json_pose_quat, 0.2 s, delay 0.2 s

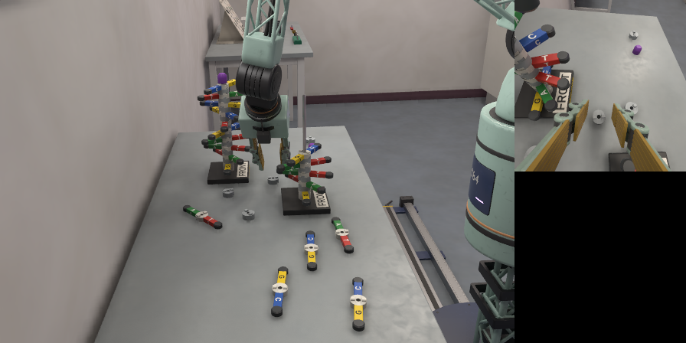R 644 -196 68, -8 -54 -84, -99 14 1, 50. Camera 679 1141 645, 1 -91 -41, -100 1 -4
{"arm": {"position": [0.644, -0.196, 0.068], "rotation": [0.217, 0.628, -0.725, 0.183], "gripper": 0.050}}

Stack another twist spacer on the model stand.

{"arm": {"position": [0.644, -0.197, 0.056], "rotation": [0.216, 0.627, -0.725, 0.184]}}
